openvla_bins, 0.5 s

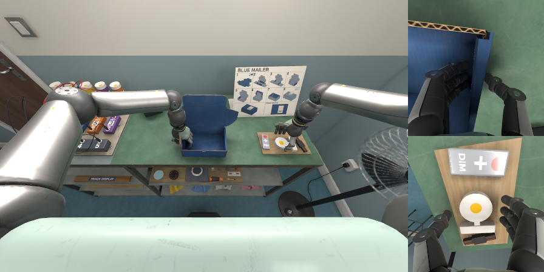R 439 23 752, 0 58 81, 4 -81 58, 93, tips 0 -57 145, 23 55 147, 0 55 147, -23 55 147. L -116 39 779, 1 54 84, -100 1 0, 28, tips 0 24 145, 23 -22 147, 0 -22 146, -23 -22 147. Base. Head 0 54. Camera 679, 0 -58 -82

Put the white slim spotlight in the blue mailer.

128 138 142 128 128 129 140 128 138 128 128 117 128 128 117 128 128 118 128 128 128 128 128 128 128 57 128 128 128 128 128 128 128 128 128 128 128 128 128 128 128 128 128
